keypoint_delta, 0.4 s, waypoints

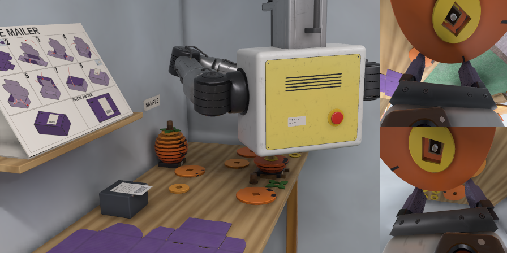R 284 404 1646, 0 100 1, -100 0 0, 86. L 285 405 1498, 0 100 -1, 100 0 0, 74. Base. Camera 592, -1 24 97, 100 5 0

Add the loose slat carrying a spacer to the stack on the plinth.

R500523498496499498505499498 L500522503495500504504500504 B500500500
